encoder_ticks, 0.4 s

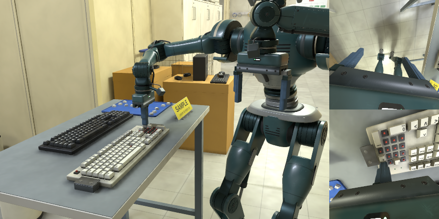R joints 69 69 -81 106 -100 82 -76, 420 -347 45, -1 0 -100, 92 39 0, 0. L joints 101 38 -88 92 -81 98 -125, 489 170 226, 0 0 -100, 0 -100 0, 110. Torso joints 387. Base. Camera 1172 508 419, -68 -68 -28, -70 72 -3
2832,2831,1130,3253,912,2983,1183,0,3195,2476,1041,3094,1125,3161,628,110,387,0,0,2048

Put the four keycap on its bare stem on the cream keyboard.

2816,2976,1144,3363,932,2968,1162,23,3196,2476,1042,3094,1126,3161,628,110,387,0,0,2048
